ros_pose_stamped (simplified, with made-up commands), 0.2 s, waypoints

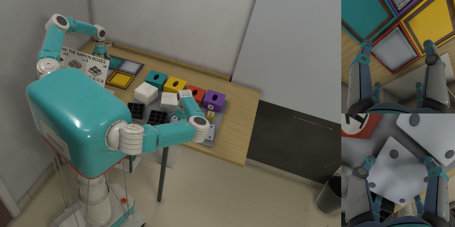R 516 -172 850, 0 0 -100, -94 -33 0, 119, tips 0 -67 124, 66 0 123, 0 66 124, -64 0 124. L 505 506 927, -3 -4 -100, 52 -85 2, 126, tips 0 72 124, 73 0 123, 0 -73 123, -73 0 123. Base. Camera -425 -781 2023, 58 42 -70, 66 -75 9
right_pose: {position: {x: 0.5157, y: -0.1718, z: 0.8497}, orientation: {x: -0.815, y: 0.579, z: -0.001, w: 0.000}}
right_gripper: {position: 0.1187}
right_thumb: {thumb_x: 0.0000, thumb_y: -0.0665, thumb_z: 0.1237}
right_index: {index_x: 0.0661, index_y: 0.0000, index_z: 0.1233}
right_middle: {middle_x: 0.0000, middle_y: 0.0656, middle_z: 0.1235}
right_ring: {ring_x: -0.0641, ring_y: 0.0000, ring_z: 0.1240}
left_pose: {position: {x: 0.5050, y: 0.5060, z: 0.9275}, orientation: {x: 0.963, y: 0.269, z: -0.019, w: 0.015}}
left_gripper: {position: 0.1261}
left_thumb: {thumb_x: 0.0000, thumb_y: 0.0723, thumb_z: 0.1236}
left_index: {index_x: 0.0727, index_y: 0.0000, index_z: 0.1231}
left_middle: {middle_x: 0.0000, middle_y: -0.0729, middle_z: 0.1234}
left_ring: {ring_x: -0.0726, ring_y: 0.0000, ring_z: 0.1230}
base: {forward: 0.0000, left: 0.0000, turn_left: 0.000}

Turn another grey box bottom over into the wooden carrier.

right_pose: {position: {x: 0.5163, y: -0.1713, z: 0.8798}, orientation: {x: -0.815, y: 0.579, z: 0.001, w: 0.001}}
right_gripper: {position: 0.1040}
right_thumb: {thumb_x: 0.0000, thumb_y: -0.0598, thumb_z: 0.1252}
right_index: {index_x: 0.0548, index_y: 0.0000, index_z: 0.1262}
right_middle: {middle_x: 0.0000, middle_y: 0.0539, middle_z: 0.1255}
right_ring: {ring_x: -0.0537, ring_y: 0.0000, ring_z: 0.1257}
left_pose: {position: {x: 0.5054, y: 0.4746, z: 0.9459}, orientation: {x: 0.956, y: 0.276, z: -0.069, w: 0.067}}
left_thumb: {thumb_x: 0.0000, thumb_y: 0.0720, thumb_z: 0.1236}
left_index: {index_x: 0.0726, index_y: 0.0000, index_z: 0.1232}
left_middle: {middle_x: 0.0000, middle_y: -0.0728, middle_z: 0.1235}
left_ring: {ring_x: -0.0725, ring_y: 0.0000, ring_z: 0.1231}
